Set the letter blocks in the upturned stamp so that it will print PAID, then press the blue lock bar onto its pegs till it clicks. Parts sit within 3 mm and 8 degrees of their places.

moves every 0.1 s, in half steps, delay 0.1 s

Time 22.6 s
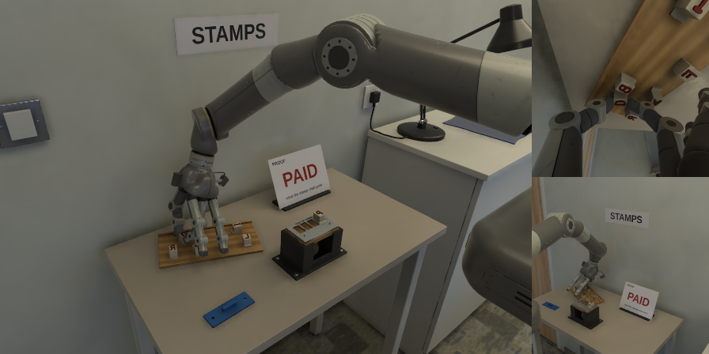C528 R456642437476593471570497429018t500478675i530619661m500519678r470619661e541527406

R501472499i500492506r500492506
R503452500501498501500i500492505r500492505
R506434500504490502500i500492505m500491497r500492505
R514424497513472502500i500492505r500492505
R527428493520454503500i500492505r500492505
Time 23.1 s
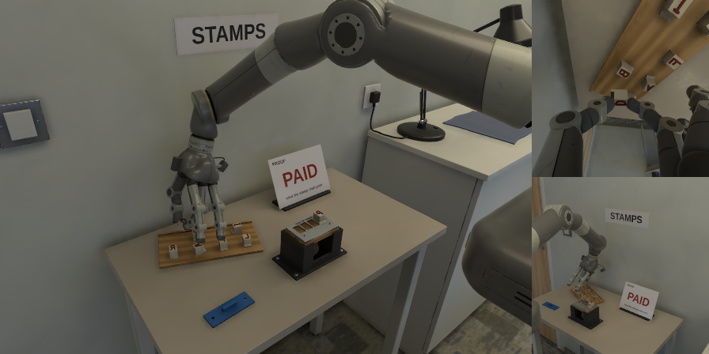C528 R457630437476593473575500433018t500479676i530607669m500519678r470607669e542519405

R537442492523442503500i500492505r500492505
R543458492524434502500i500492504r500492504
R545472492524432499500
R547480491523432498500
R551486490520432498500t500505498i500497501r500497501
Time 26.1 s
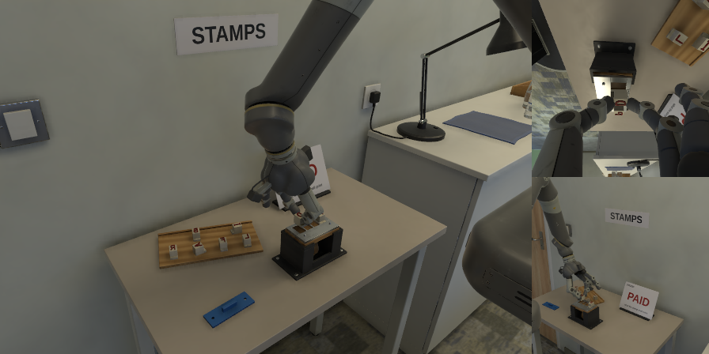C528 R526618426527593526438496579018t500479676i530594676m500519678r470594676e562475387

R497506494504496502500
R499510496
R499510499
R500508500
R500506500
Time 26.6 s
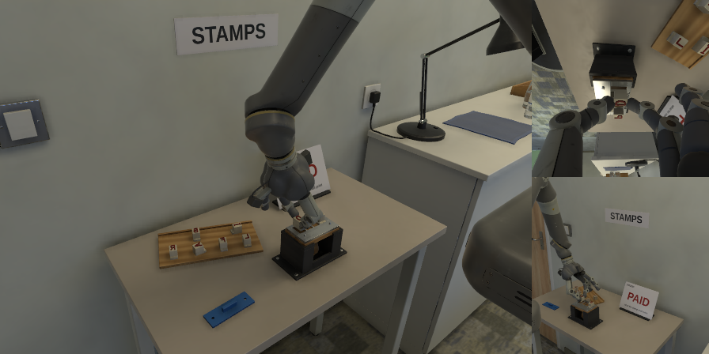C528 R526620425526592528437495577018t500479676i530594676m500519678r470594676e560475386

R501506501
R501506501
R500506500
R500506500
R500506500
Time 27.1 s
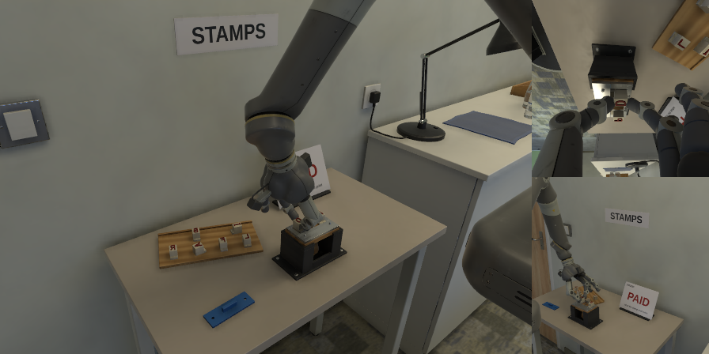C528 R526622425526592528437495577018t500479675i530594676m500519678r470594676e560476386

hold
R501506501
hold
hold
R501500501
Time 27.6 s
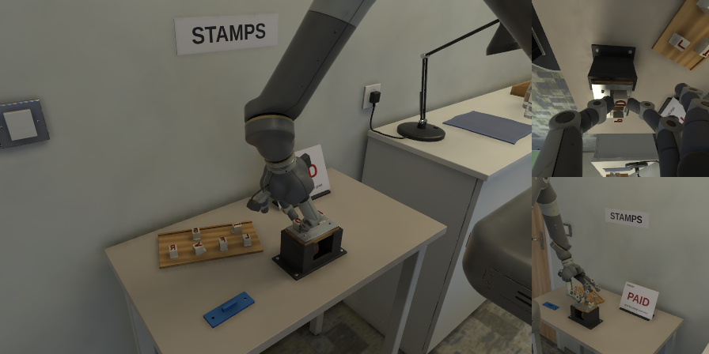C528 R526622425526592528437494577017t500479675i530594676m500519678r470594676e559477386

R501496501
R501494501
R500492500
R501494499
hold
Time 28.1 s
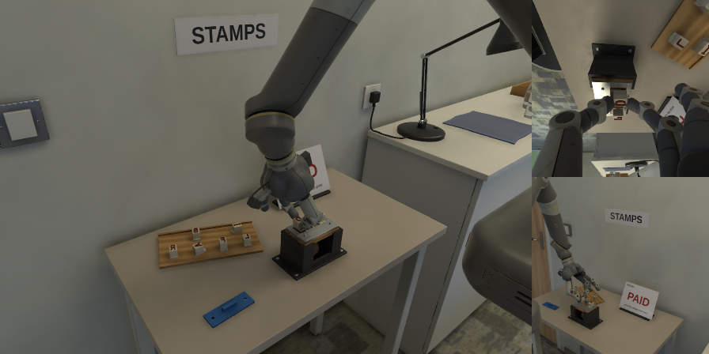C528 R526621425526592528437494577018t500479675i530594676m500519678r470594676e560476386

R500500500
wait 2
R500500500496500504500
R501500501494502508500
R501500501496502507500
R500504500
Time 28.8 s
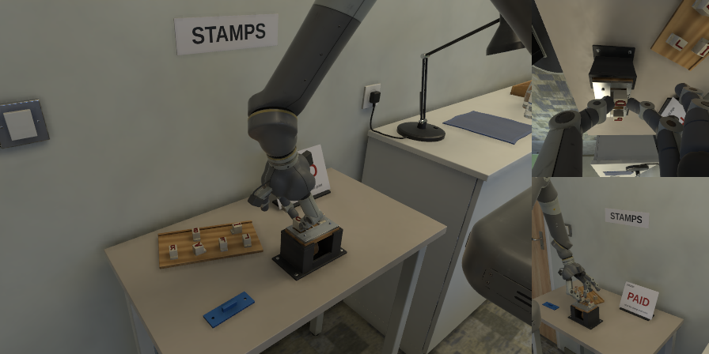C528 R526621425524594526438494578018t500479675i530594676m500519678r470594676e562475387

R499506499
R500506500
R501504501
R500506500
hold
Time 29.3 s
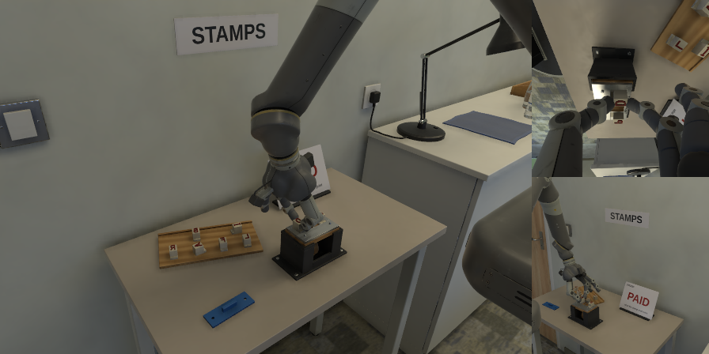C528 R526622425523594525438494578018t500479675i530594676m500519678r470594676e562475388

R500502500
hold
hold
R500502500t500503499m500495498
Rt500499500m500499500
Rt500498500m500501500
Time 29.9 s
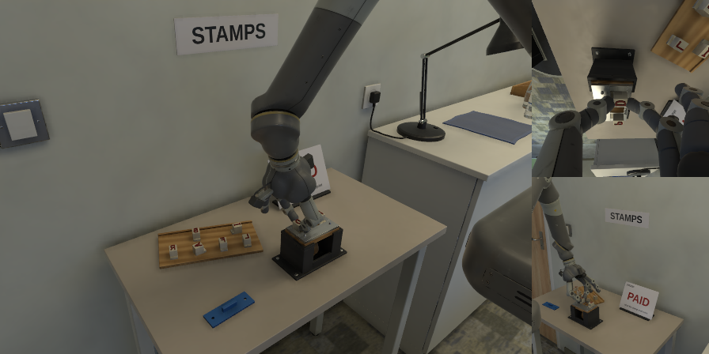C528 R526623425523594525438494578018t500479675i530594676m500519678r470594676e561476388

Rt500497500m500503500
Rt500496500m500504500
Rt500495500
Rm500503500
Rt500495501
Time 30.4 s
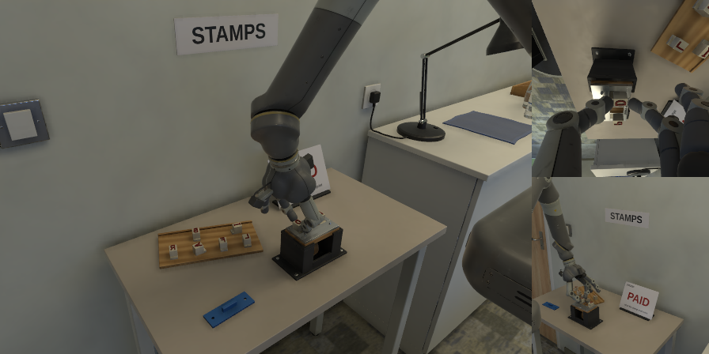C528 R526623425523594525438494578025t500476675i530594676m500524678r470594676e561476388

hold
Rt500496501
Rt500496501
hold
R501494499
R501484499
R497470500500500503500t500500501i500510495r500510495
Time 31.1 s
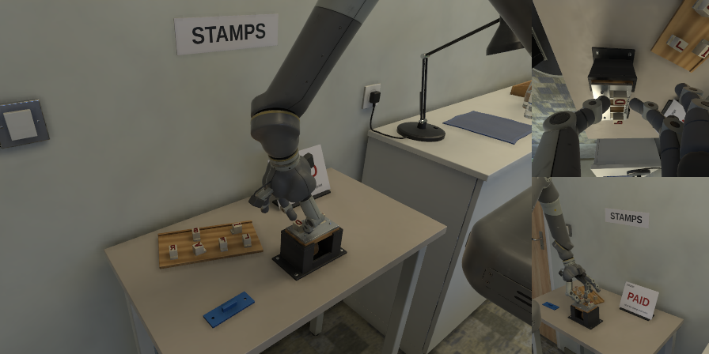C528 R526622425523594525438494578031t500471676i530594676m500525678r470594676e562476388

R490456501500504506500t500501500i500517491r500520489
R474460502501512513500i500517491m500501500r500520489
R452482502501524524500i500516490r500519488
R441502502501534533500i500514489r500512490
R442508503499542540500i500511491r500509493
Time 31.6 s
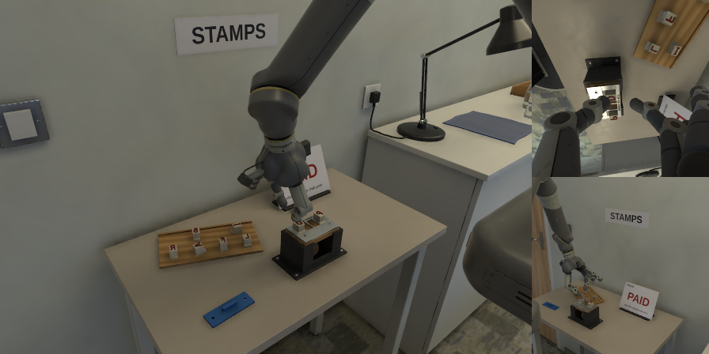C528 R518615425512596523450486586031t500471676i530615665m500526678r470617663e567471386

R446508502496546542500i500508494
R446508502493548542500
R439510500492552541500r500501499
R434512500488556537500
R428514500487562529500
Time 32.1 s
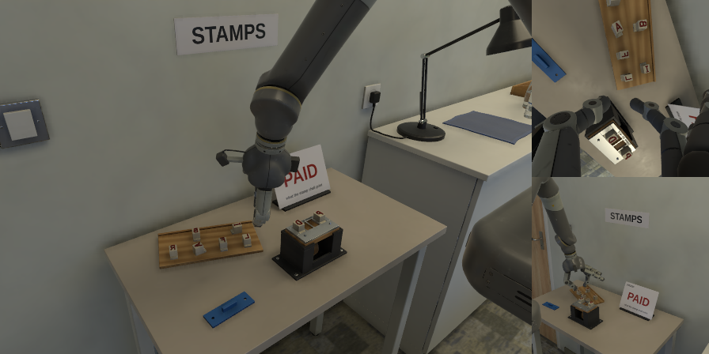C528 R501617426486597519502481598032t500471676i530624657m500526678r470624657e566472386

R424514501487566521500
R419514500488566511500
R422512500490566501500e437550475
R425514500493562496500e434560472
R428520500497556494500e433570470
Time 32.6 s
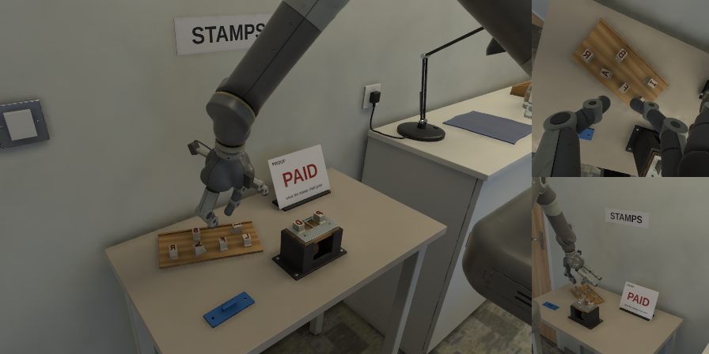C528 R479621426487597519562494578032t500471676i530624657m500526678r470625657e553482383

R436530497499546496500e438572476
R452544499499530496500
R472548502500514497500
R489538503
R497520500
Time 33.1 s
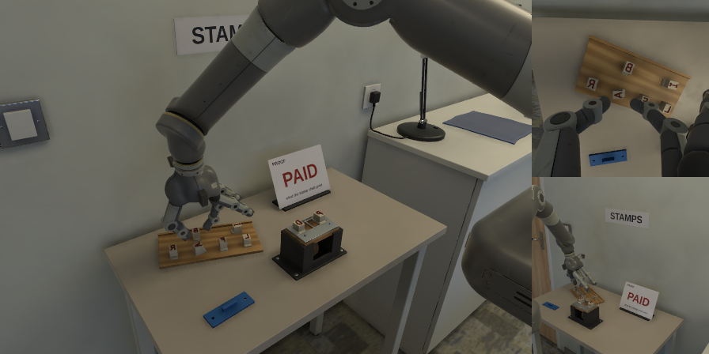C528 R466630426498598519583491555032t500471676i530624657m500526678r470625657e537501379

R501506499
hold
hold
R500514503
R501526504
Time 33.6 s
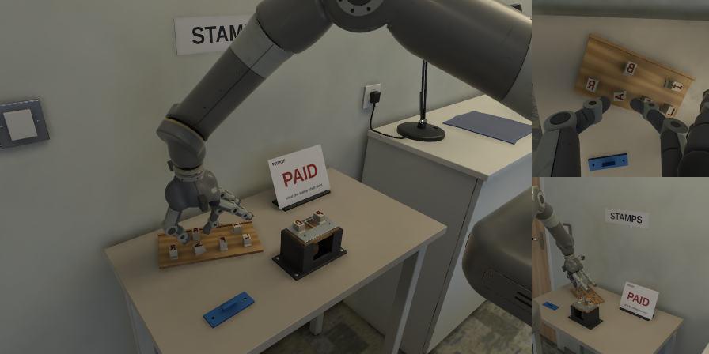C528 R466633426497598520583491555032t500471676i530624657m500526678r470625657e537502379

R501532501
R500530500
R500522500
R500514500
R500506500
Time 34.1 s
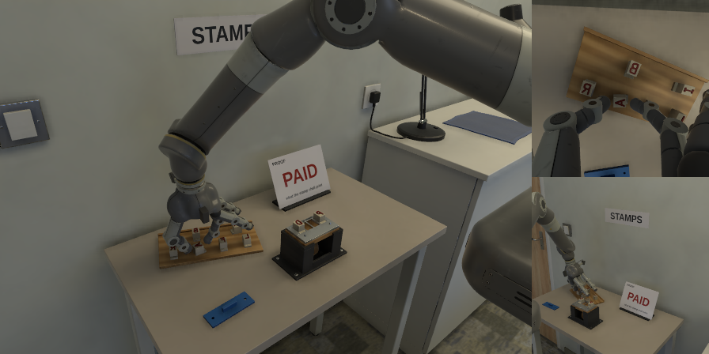C528 R466641426497598520583491555032t500471676i530624657m500526678r470625657e534508380

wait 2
Rt500505500m500495500
hold
Rt500505500m500495500
Rt500505500m500495500
Rt500505500m500495500
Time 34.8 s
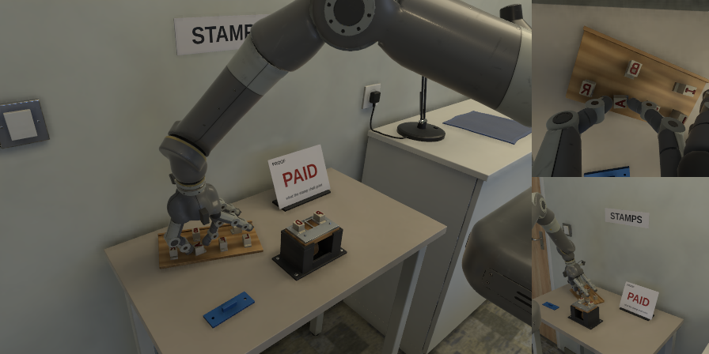C528 R466642426497598520583491555023t500476676i530624657m500522678r470625657e534508380

Rt500501500m500498500
Rt500503499i500498502m500494498r500497502
Rt500505498i500493506m500491496r500493506
R500494500r500493506
R500482500t500507498i500492506m500491497r500492506
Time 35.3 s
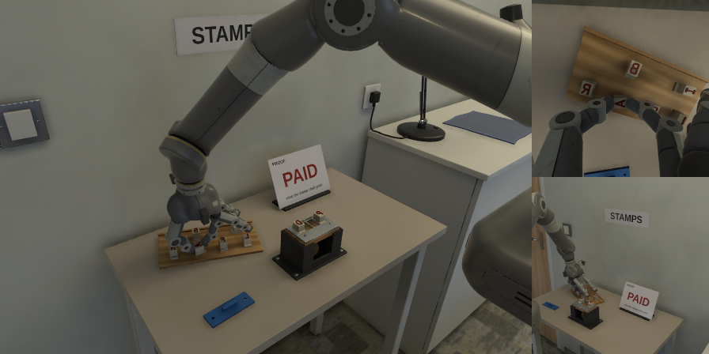C528 R466642426497598520583491555018t500478676i530623659m500519678r470622659e534508380

R503464500i500492506r500492506
R507444502500502500500i500492506r500492506
R525440503499514501500t500506498i500492505r500492505
R555448505496528501500i500492505m500490497r500492505
R579460507494544500500i500492505r500492505
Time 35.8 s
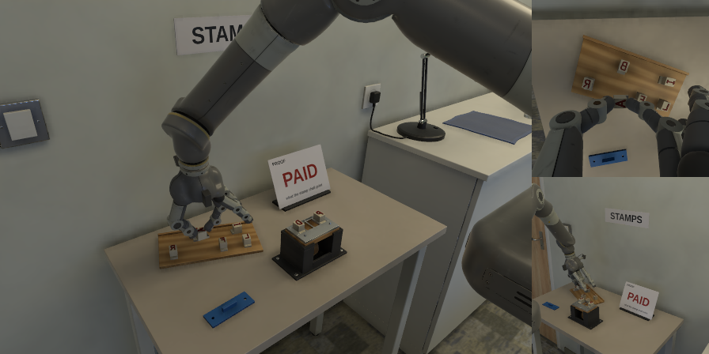C528 R470629427497598519587493549017t500479676i530609669m500519678r470609669e538499378

R590466510494560500500i500492505r500492505
R593470510494570500500r500492504
R593470510496572498500e530458494
R593470510497572497500
R593470510497572497500r500496502
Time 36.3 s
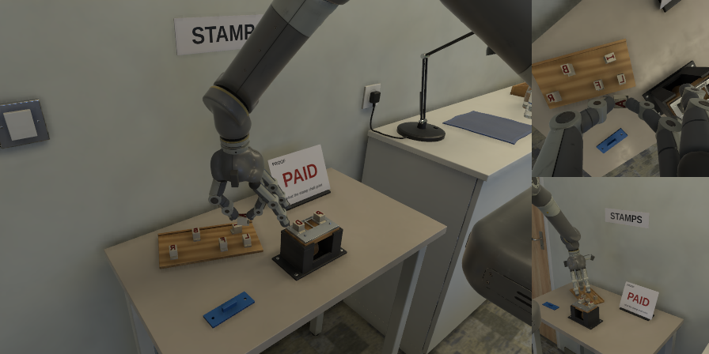C528 R495620429506599514599495491017t500479676i530600675m500519678r470598675e547485375

R593470508499572496500
R595470509502570493500e516478476
R593472510502566493500e504488460
R590472510502560493500e494496450
R579486507502544493500e487504457
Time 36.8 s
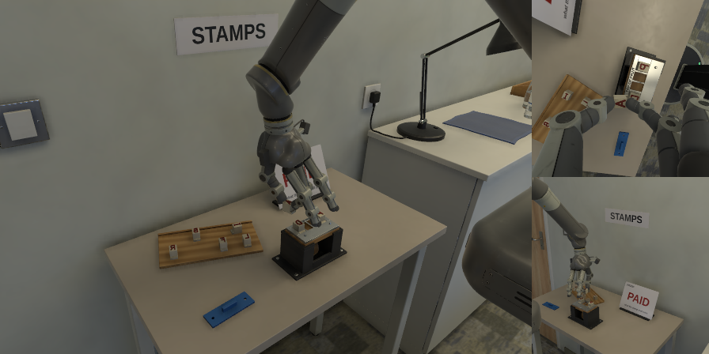C528 R522612431516599506572492431017t500479676i530600675m500519678r470594677e553477369

R559512507502524496500e481514474
R538528505502510496500e476522487
R517528503e477522494
R504520502e485518495
R501510501e492508497
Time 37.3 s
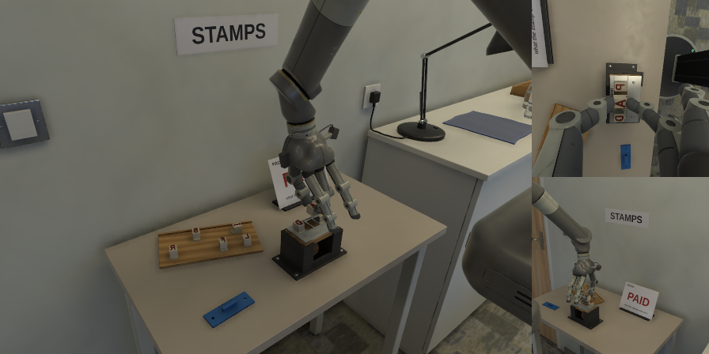C528 R533615432520598504559491420017t500479676i530600675m500519678r470594677e548480363

Re499502499
hold
hold
R501502499499500499500
R503506497496498498500
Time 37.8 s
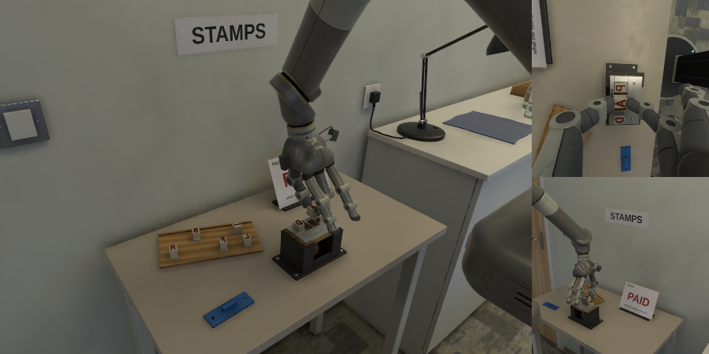C528 R534616432520598504559491420017t500479676i530600675m500519678r470594677e547481363

R501510499496498498500
R500512500499500499500
R499512499
R499512499
R500510500
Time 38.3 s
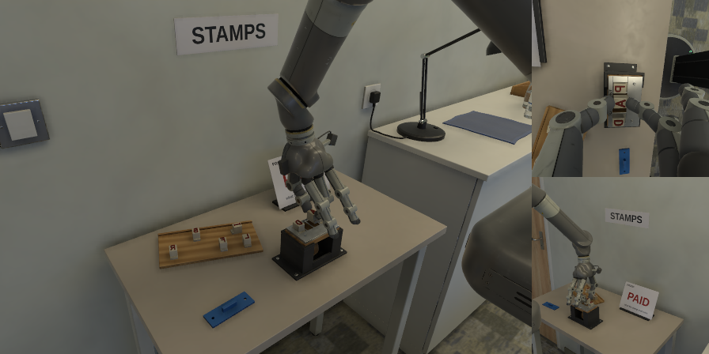C528 R534619432521598502560489421017t500479676i530600675m500519678r470594677e546483364

R501506501
R501504501
R500506500
R500506500
R500506500
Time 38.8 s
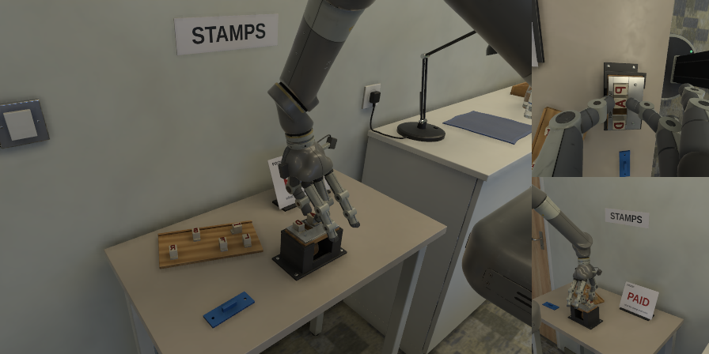C528 R534621432521598502560489421017t500479676i530600675m500519678r470594677e545485365

R500506500
R500504500
R500502500
hold
hold
Rt500504499m500493498
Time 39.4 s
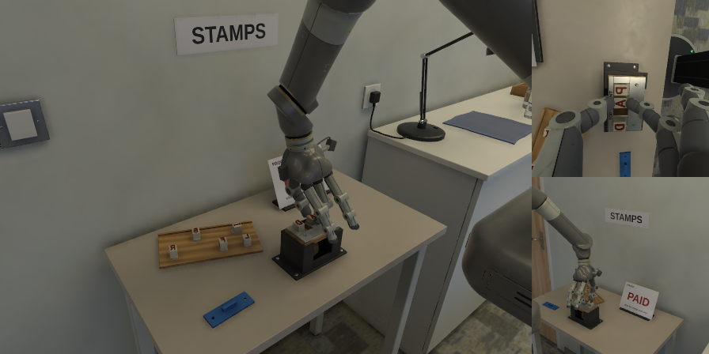C528 R534623432521598502560489421017t500479676i530600675m500519678r470594677e544486365

Rt500501499m500498499
Rt500499500m500501500
Rt500498500m500502500
Rt500497500m500503500
Rt500495500m500504500
Rt500495500i500512493m500505500r500515492
Ri500518488r500520488
Ri500517488r500521487
Ri500513490r500516489
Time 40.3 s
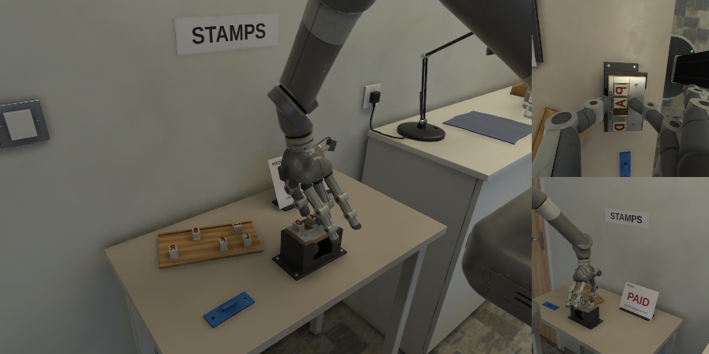C528 R534623432521598502560489421030t500473676i530609669m500525679r470605671e544485365

Ri500509492r500511492
Ri500506495r500508494
R501498501i500503497
R501488501i500505496
R500474500r500501499
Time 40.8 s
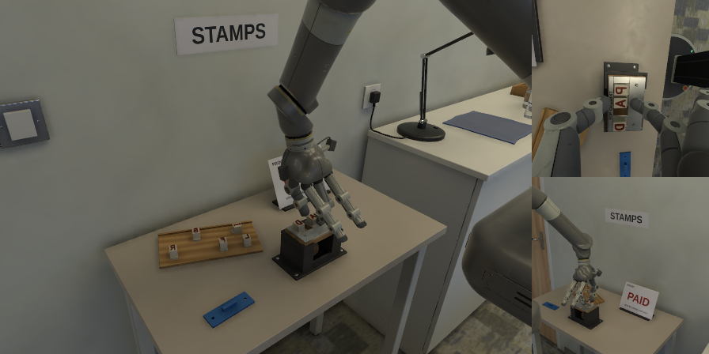C528 R534623432521598502560489421031t500472676i530621660m500526679r470623659e544485365

R490460501501496501500i500503497
R479454507500488503500
R454472516501470504500
R432494524504452507500
R420506527505442509500
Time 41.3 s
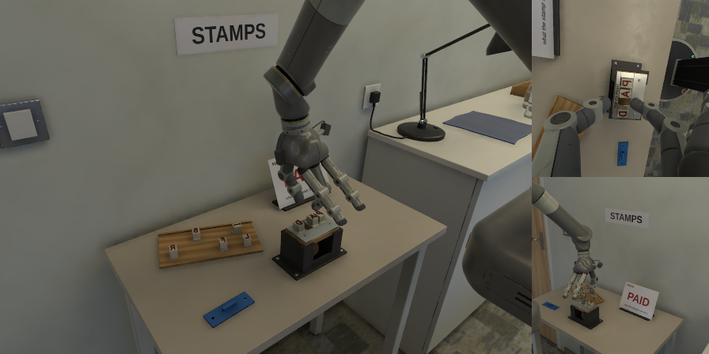C528 R528613434518598505569491428031t500472676i530625657m500526679r470624657e548481363

R420508527508436509500
R422508528511432509500
R420508527514430506500
R422512525515434505500
R426518524517436503500
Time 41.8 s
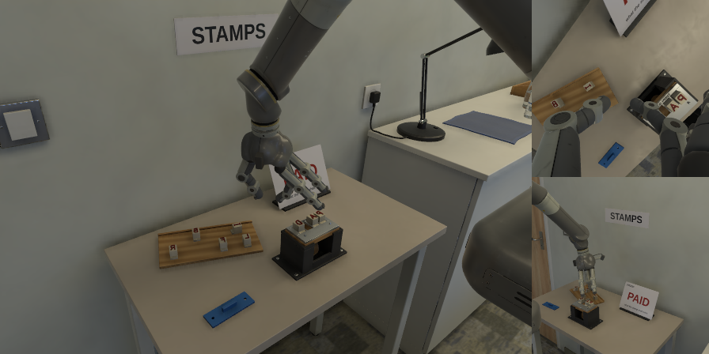C528 R506616442505598521598499482031t500472676i530625657m500526679r470624657e547483367

R437530521517442500500
R452544516516452499500
R464556512513464499500
R477562508508478500500
R490550504504490502500
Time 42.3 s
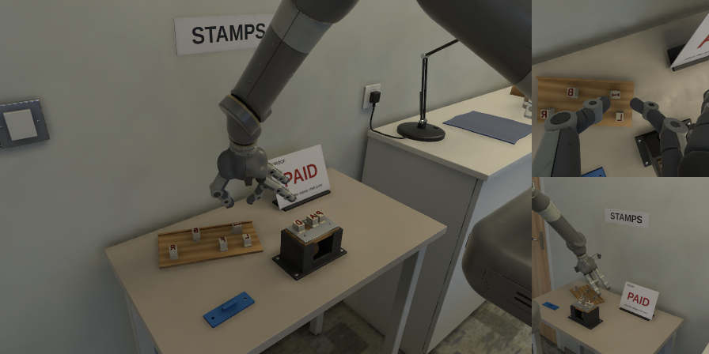C528 R490625447492594533595497531031t500472676i530625657m500526679r470624657e541491371

R497534500
R500516500501500501500
hold
hold
R501514501
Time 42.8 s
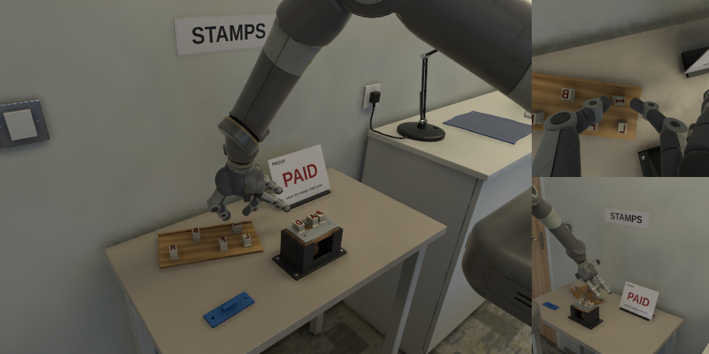C528 R488633448490593534593497535031t500472676i530625657m500526679r470624657e538496373

R501528501
R500534500
R499530499
R500522500
R500514500
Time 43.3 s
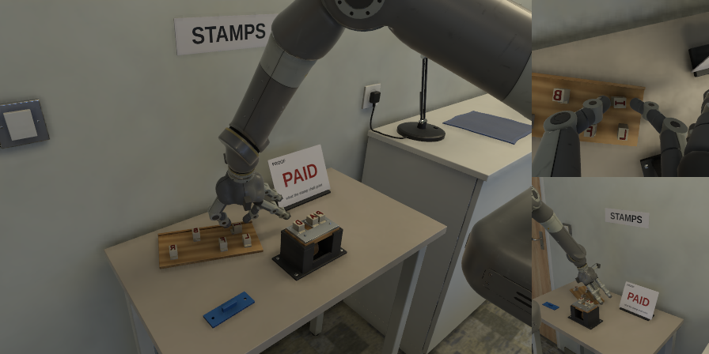C528 R488640448490593534594497535031t500472676i530625657m500526679r470624657e536501374

R500508500
hold
hold
hold
Rt500505500m500494500
hold
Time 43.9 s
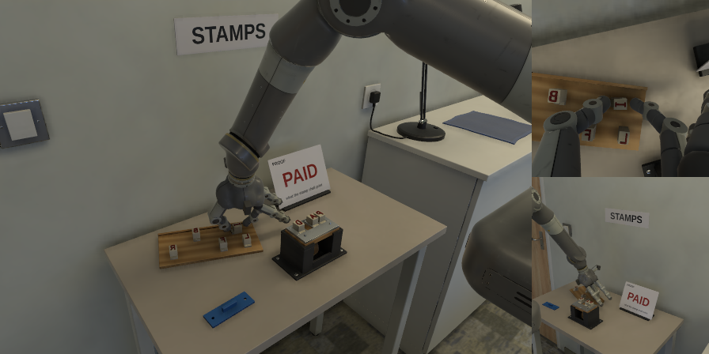C528 R488642448490593535594497535031t500472676i530625657m500526679r470624657e535503374

Rt500505500m500494500
Rt500505500m500494500
Rt500505500
Rt500502499i500499501m500496498r500499500
Rt500504498i500494505m500491496r500495504
Rt500505498i500493506m500490496r500493506
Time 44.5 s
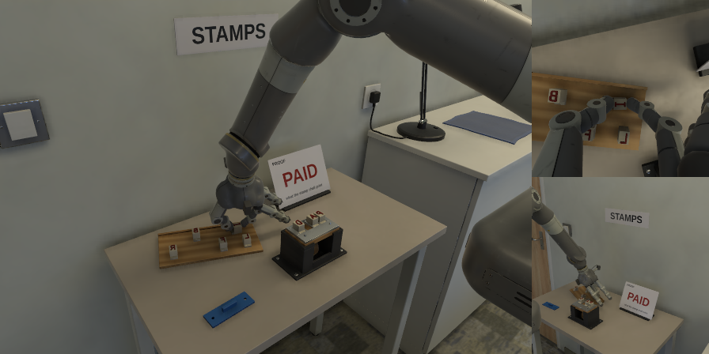C528 R488642448490593535594497535019t500478676i530625657m500520679r470624658e535502374

R500492500t500506498i500493506r500492506
R500482500i500492506r500492506
R501464499500498500500i500492506r500492506e516470502
R504442499499494499500i500492506r500492505
R511432497499480496500i500492505r500492505
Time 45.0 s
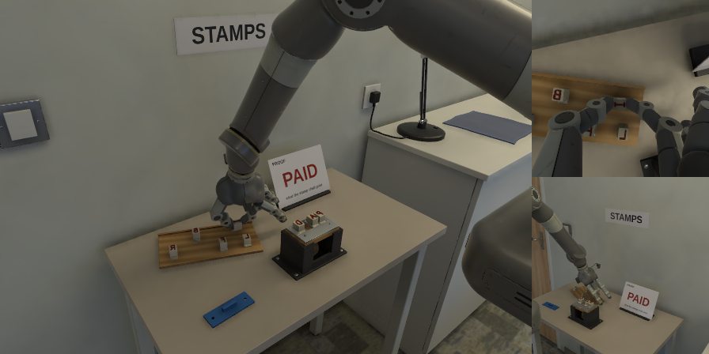C528 R488638448490593534593497536018t500477676i530614665m500518678r470613666e537499374

R524434491496460493500t500506498i500492505r500492505
R534444487495444491500i500492505r500492505
R544458485495436491500i500492505r500492505
R548470481496434493500r500492504
R550478480497434494500
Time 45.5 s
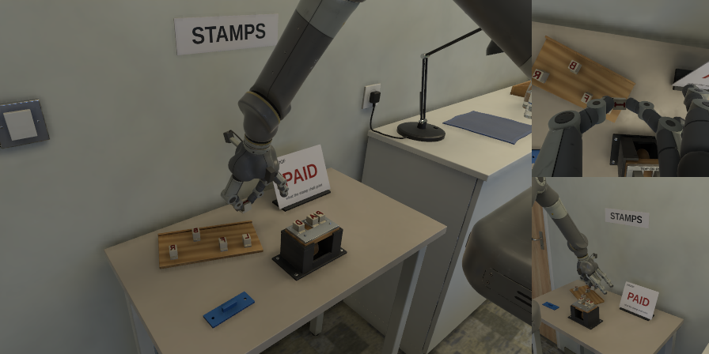C528 R496622445483595526571493570018t500478676i530603673m500518678r470601673e554481383

R551482478496436496500
R550482480494438497500r500497501e581472558
R547482483494440497500e574478548
R544484483494440500500e570484544
R544486483493442501500e570490544
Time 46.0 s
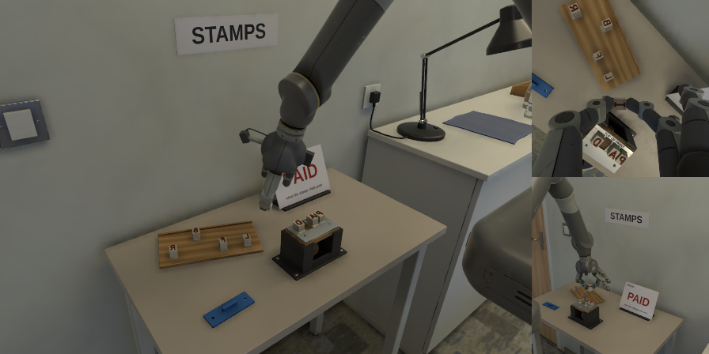C528 R509616439476596511517493598018t500478676i530599675m500518678r470595676e575471397

R544484483491444503500e573494544
R543484484491444505500e574500545
R546486481493444507500e577502545
R550486480493446510500
R548494481493454510500
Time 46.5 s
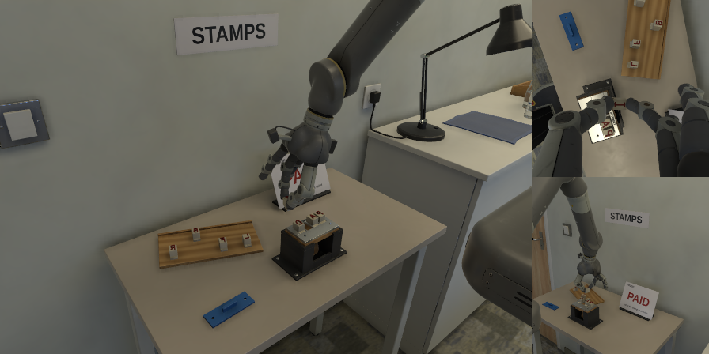C528 R521612433471595492462496593018t500478676i530599675m500518678r470594676e595469408

R544514483494470506500
R530528485496484504500
R514530492
R506522497
R503510500499500499500
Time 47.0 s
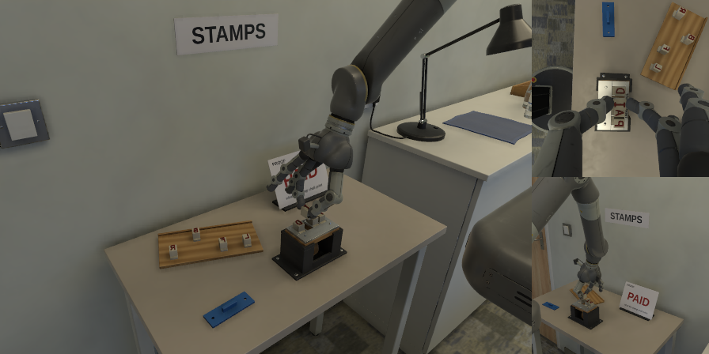C528 R531615429469593481440496580018t500478676i530599675m500518678r470594676e607472416

R500502500
hold
R500500500
R499502501
R497506503
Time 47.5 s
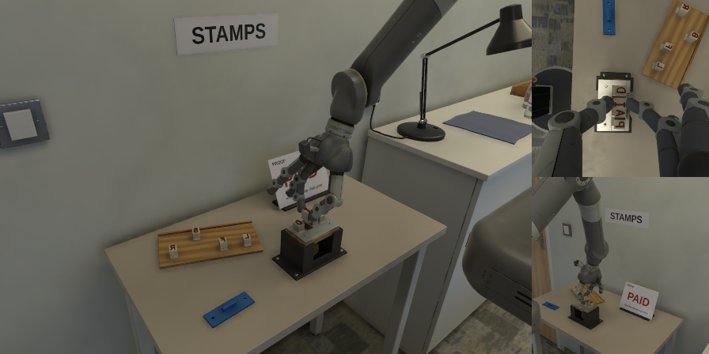C528 R531617429470593480440497580018t500478676i530599675m500518678r470594676e606473417

R497510503
R499512501
R500512500
R500512500
R500510500
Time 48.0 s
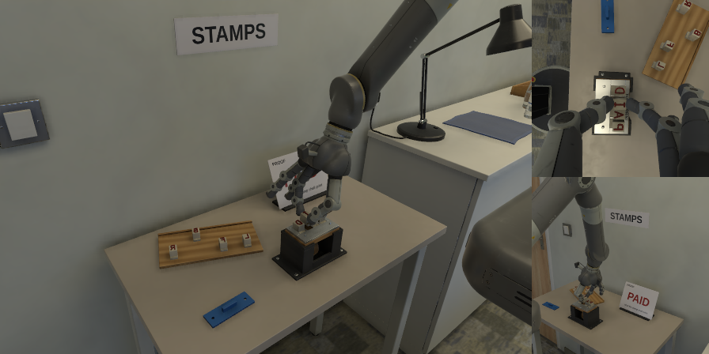C528 R530619429470593480440497580018t500478676i530599675m500518678r470594676e605475419

R500508500501500499500
R500506500
R499506499
R500506500
R500506500
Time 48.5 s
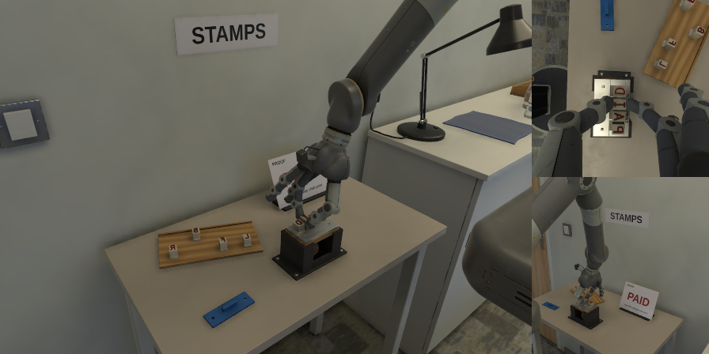C528 R530622429470594481440497580018t500478676i530599675m500518678r470594676e603477420

R500506500
R500506500
hold
hold
Rt500505498i500500499m500493498
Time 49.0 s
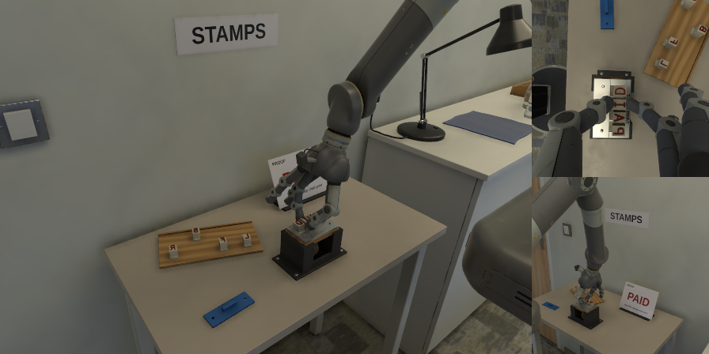C528 R530623429470594481440497580018t500478676i530599675m500518678r470594676e603477421

Rt500502499i500500499m500497499
Rt500499500i500501500m500501500
Rt500498500i500501500m500502500
Rt500496500m500503500
Rt500495500m500504499
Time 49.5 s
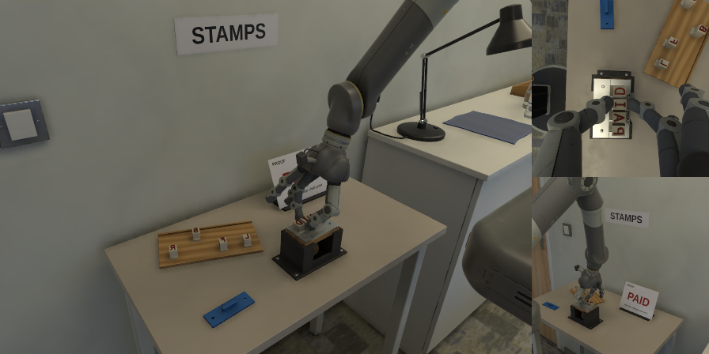C528 R530623429470594481440497580021t500477676i530600675m500520678r470594676e603477421

Rt500494500i500511493m500505499r500514493
Rt500494500i500518488m500504500r500517491
Ri500519487r500517490
Ri500515489r500516489
Ri500510492r500514490
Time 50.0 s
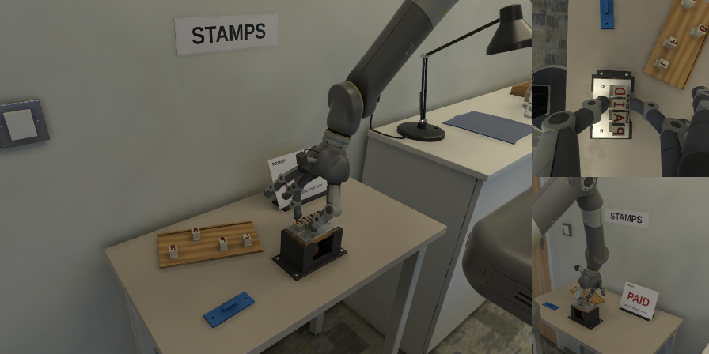C528 R530623429470594481440497580033t500470675i530616664m500526678r470611667e603477421

R500492500t500499501r500511492
R501482499i500503497r500506495
R501466499t500502500
R500454500t500503500i500501499
R500454500r500502498
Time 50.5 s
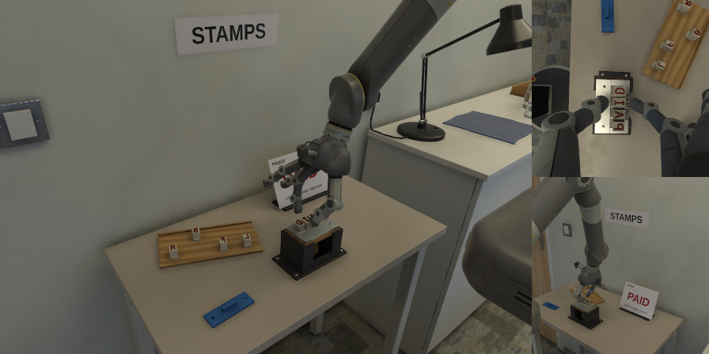C528 R530618429470594481440497580033t500469676i530624657m500526678r470623659e604475418

R500464500
R500480500r500503497
hold
hold
hold
Rt500493503m500508503
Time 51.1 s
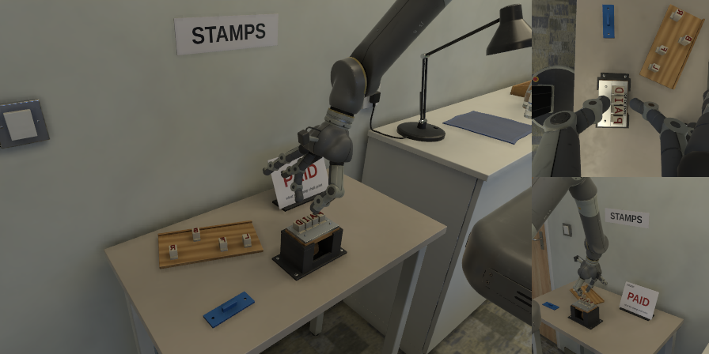C528 R530611429470594481440497580031t500471676i530625657m500526678r470622659e607470413

Rt500473507m500528506
Rt500453504m500549503
Rt500446498m500554497
Rt500460495m500540494
Rt500478495
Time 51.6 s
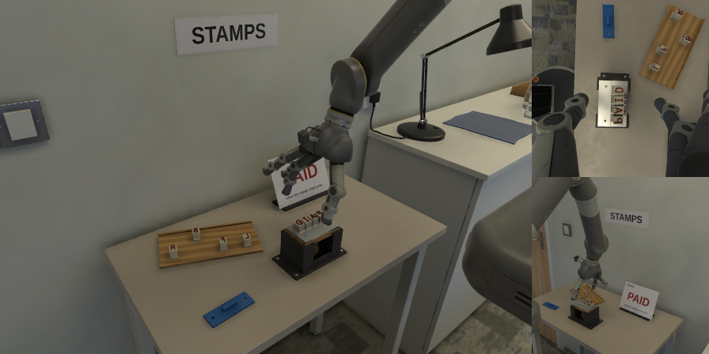C528 R530611429470594481440497580113t500433682i530625657m500569683r470622659e607470413

Rt500486496
Rt500492497
R499500499t500499498m500497500r500503497
R489504488500502500500t500510499m500489500
R476508475500506500500m500489500
